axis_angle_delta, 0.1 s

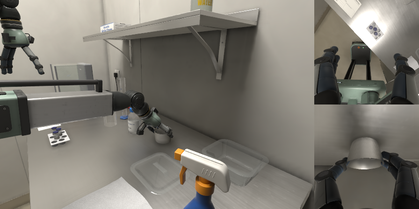R 650 -637 43, 52 -37 -77, 58 82 0, 74, tips 0 -50 146, 12 41 147, -12 42 147. L 549 -103 325, 1 0 -100, 0 -100 0, 126, tips 0 75 145, 12 -74 147, -12 -74 147. Camera -37 -704 397, 94 12 -31, 13 -99 0

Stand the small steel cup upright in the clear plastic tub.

right position: -1.2 -1.3 2.9; rotation: 0.03 -0.01 -1.00 0.5; gripper: 5.9; thumb: 0.0 1.3 -0.1; index: 0.0 -1.2 -0.1; middle: 0.0 -1.3 -0.1
left position: 0.0 0.0 0.0
